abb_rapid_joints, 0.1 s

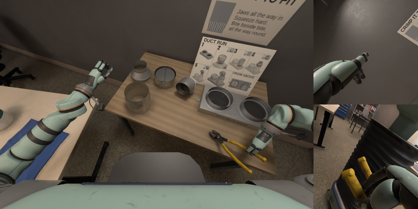R joints 29 92 -68 102 -82 88 36, 193 -428 121, -27 -5 -96, -51 85 10, 7, tips 10 29 103, 19 48 105, 4 49 106. L joints 6 50 -18 127 -8 -29 69, 490 219 300, 76 -26 -59, -56 20 -80, 0, tips 54 -80 67, 19 -67 88, 4 -71 93. Torso joints 288. Base. Head 0 54. Camera 104 -1 680, 51 0 -86, 0 -100 0
T_ROB_R: MoveAbsJ [28.7,92.4,-68.5,101.6,-82.0,88.0,35.8], vmax, fine, tool0;
T_ROB_R: g_MoveTo 6.6;
T_ROB_R: Set_thumb [10.2,29.3,103.4];
T_ROB_R: Set_index [18.5,48.3,105.1];
T_ROB_R: Set_middle [4.0,48.7,105.6];
T_ROB_L: MoveAbsJ [6.2,50.3,-17.9,126.6,-7.7,-28.5,68.6], vmax, fine, tool0;
T_ROB_L: g_MoveTo 0.0;
T_ROB_L: Set_thumb [53.8,-79.8,67.5];
T_ROB_L: Set_index [19.2,-67.2,87.9];
T_ROB_L: Set_middle [3.9,-70.5,93.4];
Set_torso [287.6];
Set_base [0.0,0.0,0.0];
Set_head [0.0,54.5];

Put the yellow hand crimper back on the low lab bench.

T_ROB_R: MoveAbsJ [29.3,91.1,-69.6,97.5,-86.0,90.1,24.2], vmax, fine, tool0;
T_ROB_R: g_MoveTo 0.0;
T_ROB_R: Set_thumb [12.5,63.0,84.6];
T_ROB_R: Set_index [16.3,25.5,92.7];
T_ROB_R: Set_middle [4.2,31.5,95.4];
T_ROB_L: Set_thumb [53.8,-79.7,67.6];
T_ROB_L: Set_index [18.9,-67.6,87.9];
T_ROB_L: Set_middle [3.8,-70.6,93.5];
